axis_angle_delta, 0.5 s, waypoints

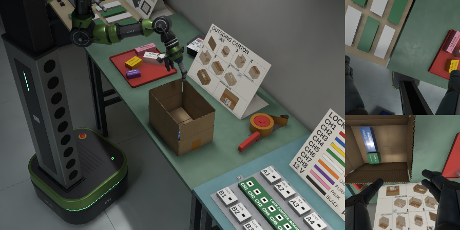R 265 -519 255, 12 -4 -99, 24 97 0, 81, tips 0 -50 145, 12 49 147, -12 49 147. L 442 244 197, 21 -13 -97, 1 -99 14, 126, tips 0 103 127, 12 -102 129, -12 -103 129. Base. Camera -947 -1543 1513, 55 47 -69, 66 -75 1

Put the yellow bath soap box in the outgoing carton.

right position: 7.6 21.4 -0.5; rotation: 0.17 0.75 0.65 11.3; thumb: 0.0 0.0 0.0; index: 0.0 0.0 0.0; middle: 0.0 0.0 0.0
left position: 0.0 0.0 0.0; thumb: 0.0 0.0 0.0; index: 0.0 0.0 0.0; middle: 0.0 0.0 0.0
base: 0.0 0.0 0.0
